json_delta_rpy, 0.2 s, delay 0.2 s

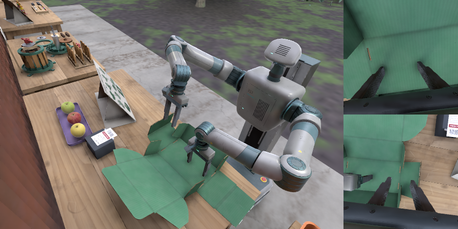R 631 -142 197, 19 2 -98, 9 -100 0, 55. L 589 59 15, 0 0 -100, 14 -99 0, 96. Base. Camera 1055 445 868, -45 -61 -66, -83 56 5

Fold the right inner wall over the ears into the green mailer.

{"right": {"position": {"x": 36.1, "y": -3.0, "z": -16.4}, "rotation": {"roll": -0.1, "pitch": 1.1, "yaw": -1.2}, "grip": 0.00}, "left": {"position": {"x": -4.8, "y": -1.0, "z": -3.2}, "rotation": {"roll": 0.0, "pitch": -0.1, "yaw": -2.8}}}
